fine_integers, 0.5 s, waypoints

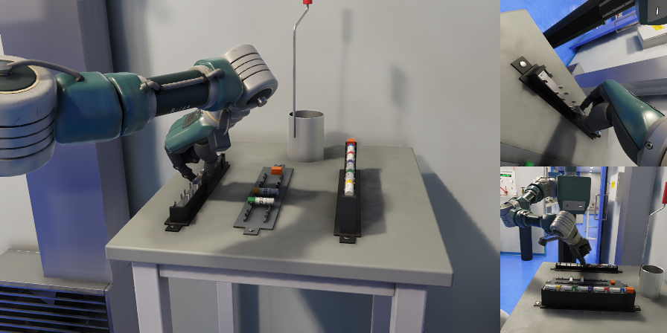R 500 31 914, 8 45 -89, -98 18 1, 1, tips 15 34 125, 16 56 126, 6 44 67, -10 42 59, -22 41 53. Base. Camera 626 -780 1214, -4 94 -33, 100 4 -3
49971,3057,91430,-17546,21120,4338,129,1521,3385,12471,1594,5649,12565,640,4377,6687,-990,4195,5908,-2176,4069,5350,0,0,0

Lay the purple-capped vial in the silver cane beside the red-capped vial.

49973,3049,91446,-17548,21110,4339,918,1523,2877,12495,1499,6300,12571,638,4375,6779,-993,4203,6008,-2133,4011,5400,-4,7,-4
